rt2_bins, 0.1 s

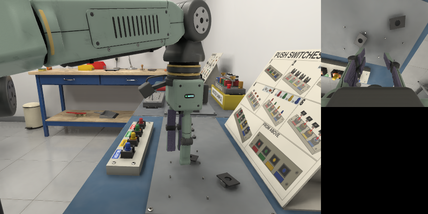R 659 -175 56, -1 1 -100, -2 -100 -1, 50. Base. Camera 541 -551 246, 19 95 -25, 98 -20 0

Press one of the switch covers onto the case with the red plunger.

0 145 116 125 128 129 138 148 128 128 128
